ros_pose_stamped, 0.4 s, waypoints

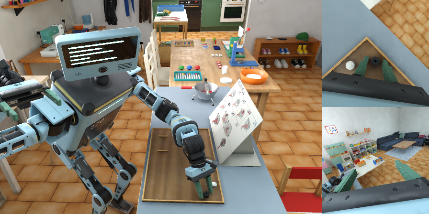R 340 -418 492, 98 -13 -17, -12 -99 9, 110. L 724 -65 23, 41 -21 -89, -45 -89 0, 39. Base. Camera 941 -700 823, -48 71 -51, 84 54 -3
right_pose: {position: {x: 0.3403, y: -0.4179, z: 0.4924}, orientation: {x: 0.764, y: -0.015, z: 0.641, w: 0.072}}
right_gripper: {position: 0.1100}
left_pose: {position: {x: 0.7238, y: -0.0647, z: 0.0232}, orientation: {x: 0.945, y: -0.226, z: 0.230, w: 0.058}}
left_gripper: {position: 0.0394}
base: {forward: 0.0000, left: 0.0000, turn_left: 0.000}

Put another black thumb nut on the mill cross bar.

left_pose: {position: {x: 0.7240, y: -0.0644, z: 0.0231}, orientation: {x: 0.945, y: -0.226, z: 0.230, w: 0.058}}
left_gripper: {position: 0.0148}
base: {forward: -0.0002, left: 0.0000, turn_left: 0.000}
